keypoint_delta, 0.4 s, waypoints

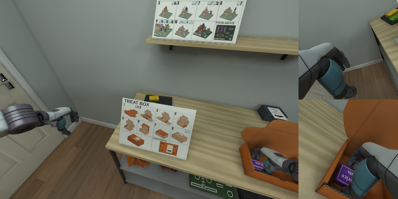R 590 682 254, 0 100 0, 35 0 94, 74, tips 21 11 154, 30 104 155, 6 105 155. L -430 529 397, 0 100 6, 2 6 -100, 60, tips 21 -18 153, 30 -98 154, 6 -98 154. Base. Camera 706, 0 65 76, 100 0 0

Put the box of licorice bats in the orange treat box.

R497460499498500495501500504t500500499i500500500m500500500 L500500500500500496500499505t500501500i500500500m500500500 B500500500
